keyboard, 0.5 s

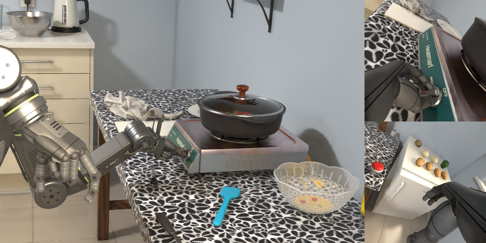R -158 361 811, 0 100 0, 98 0 -19, 66, tips 13 0 104, 20 79 105, 5 79 106, -8 34 55, -18 33 50. L 32 619 1715, 90 39 19, 33 -33 -89, 11, tips 10 -30 103, 21 -49 104, 6 -58 105, -9 -36 47, -18 -35 43. Base. Camera 682, 1 29 96, 100 -5 0

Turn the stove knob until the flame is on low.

R> x1 L> a55 r7 s14 i10 e5 j2 z36 thumb 2 18 1 index 0 -19 1 middle -1 -15 2 ring 1 4 6 little -1 2 6
